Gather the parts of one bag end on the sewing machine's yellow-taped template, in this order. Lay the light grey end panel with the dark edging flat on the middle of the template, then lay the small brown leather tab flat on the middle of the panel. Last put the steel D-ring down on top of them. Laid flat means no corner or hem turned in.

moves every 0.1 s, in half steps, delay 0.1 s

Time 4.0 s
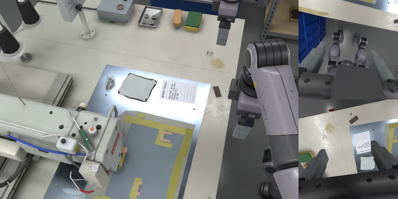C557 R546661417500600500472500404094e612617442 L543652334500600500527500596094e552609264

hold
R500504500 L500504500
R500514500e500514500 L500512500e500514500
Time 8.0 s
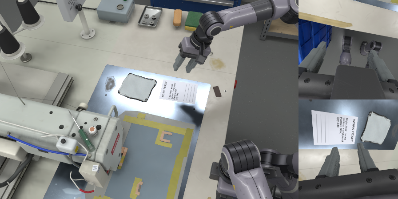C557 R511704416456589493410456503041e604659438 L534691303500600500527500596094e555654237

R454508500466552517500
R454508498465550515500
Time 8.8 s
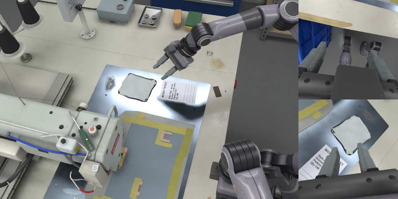C557 R490708416430571489452465580041e599665436 L534691303500600500527500596094e555654237

R452510499454538515500
R443518498453536513500
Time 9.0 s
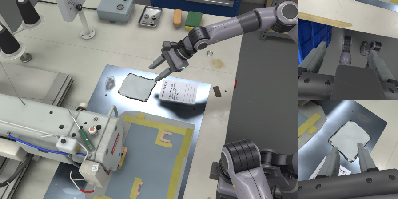C557 R485709416425565488466478591041e597667434 L534691303500600500527500596094e555654237

R436524497457530512500
R441528499473518507500
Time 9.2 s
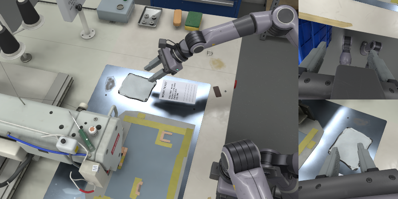C557 R479711416420559487479493598041e592672431 L534691303500600500527500596094e555654237

R456528499
R476518499
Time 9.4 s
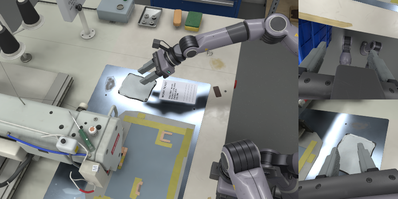C557 R473714416418556487484500599041e588677428 L534691303500600500527500596094e555654237

hold
R500500500
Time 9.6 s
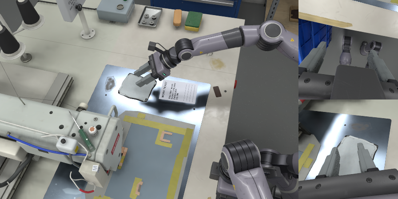C557 R471716416418556487484500599041e587678426 L534691303500600500527500596094e555654237

hold
R498504501500502500500
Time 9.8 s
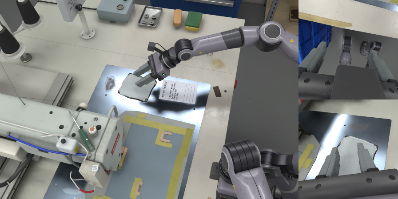C557 R471716415418556487484500599041e587678427 L534691303500600499527500596094e555654237

R490524502
R484548503
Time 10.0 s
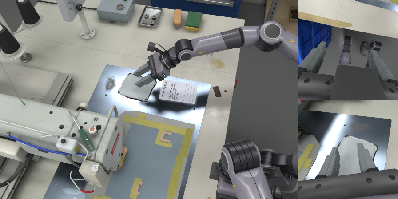C557 R471716416418556488485500599041e587680426 L534691303500600500527500596094e555654237

R486554502
R490544502
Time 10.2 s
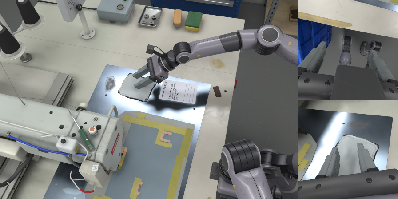C557 R469723416418556488485500599041e585684424 L534691303500600500527500596094e555654237

R496524500
hold
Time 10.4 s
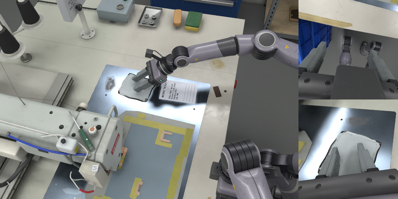C557 R468726416418556487485500599041e584686423 L534691303500600500527500596094e555654237

R500508500
hold
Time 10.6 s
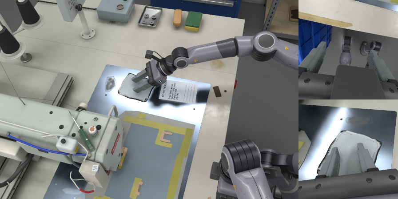C557 R468726416418555488485500599041e584686423 L534691303500600500527500596094e555654237

hold
R500506500499500498490
R500506500500500500490
R502506499500500500490
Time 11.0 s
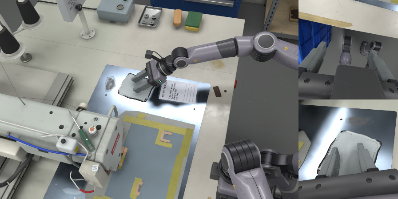C557 R468726416417555488485500599041e584686423 L534691303500600500527500596094e555654237

hold
R501506502501500497490
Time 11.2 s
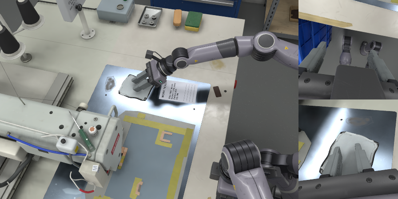C557 R468726416417555488485500599031e584686423 L534691303500600500527500596094e555654237

R500506500501500497490
R502506499499500498490
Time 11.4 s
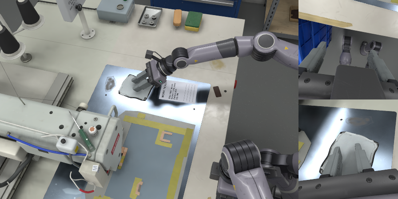C557 R467726416417555488485500599021e584686423 L534691303500600500527500596094e555654237

R502506499499500498490
R503506501501500497490
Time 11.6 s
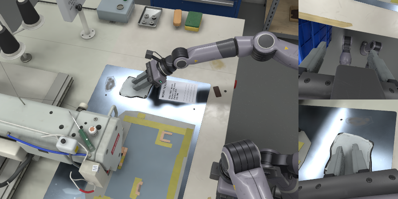C557 R468726416417555488485500599011e584686423 L534691303500600500527500596094e555654237

R502506499501500497495
R500506500499500498495
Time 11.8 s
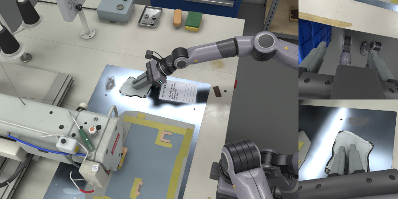C557 R468726416418555488485500599004e584686423 L534691303500600500527500596094e555654237

R500502500
R502488499
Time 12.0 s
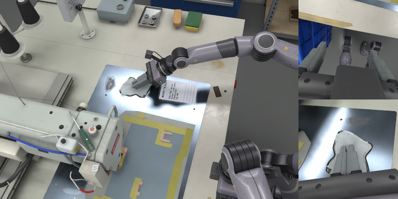C557 R468726416418555488485500599004e584686423 L534691303500600500527500596094e555654237

R502468499
R502440495
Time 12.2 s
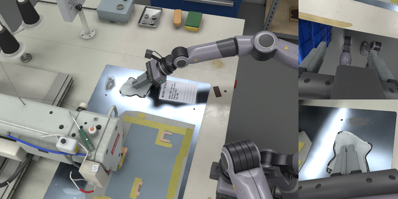C557 R468723416418556488485500599004e584684423 L534691303500600499527500596094e555654237

R504424490
R506432482
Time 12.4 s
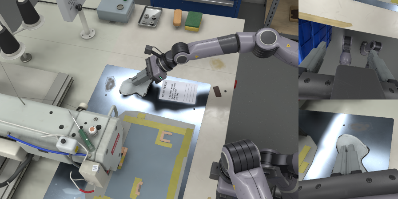C557 R468715415418556488485500599004e585680423 L534691303500600500527500596094e555654237

R506454478
R502478484
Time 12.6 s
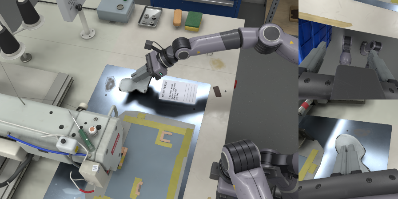C557 R469709412418556488485500599004e586676423 L534691303500600500527500596094e555654237

hold
R500500500
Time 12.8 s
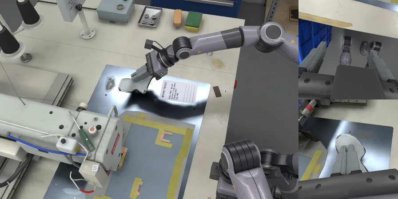C557 R469709412418556488485500599004e586675423 L534691303500600500527500596094e555654237

hold
hold
hold
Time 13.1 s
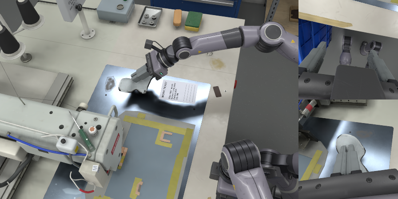C557 R469709412418556488485500599004e586675423 L534691303500600499527500596094e555654237

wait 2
R516500480
R533498455502498499500
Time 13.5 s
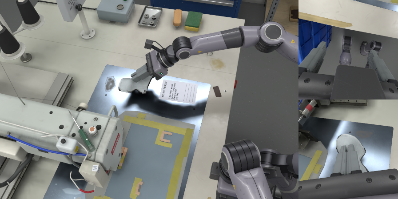C557 R469709411418556488485500599004e587674424 L534691303500600499527500596094e555654237

R552496428503496501500
R564500410500494500500e531430506
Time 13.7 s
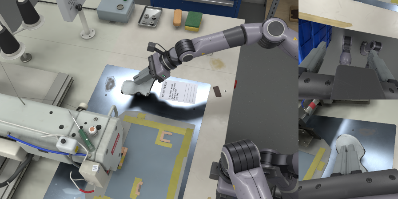C557 R473708405418556487484499599004e590667425 L534691303500600499527500596094e555654237

R572504398499492498500e525454509
R569502392499490498500e517478508
